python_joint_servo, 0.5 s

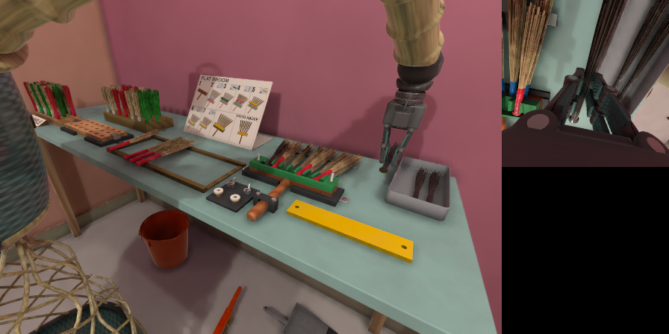R joints 125 36 14 68 -37 -61 -10, 869 -560 101, -1 0 -100, 13 -99 0, 16. Torso joints 618. Base. Camera 175 -690 355, 65 62 -45, 70 -72 2
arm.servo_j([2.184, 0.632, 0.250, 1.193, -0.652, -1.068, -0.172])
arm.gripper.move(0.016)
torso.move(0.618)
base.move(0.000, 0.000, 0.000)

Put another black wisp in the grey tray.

arm.servo_j([2.021, 0.648, 0.300, 0.998, -0.628, -1.083, -0.256])
arm.gripper.move(0.013)
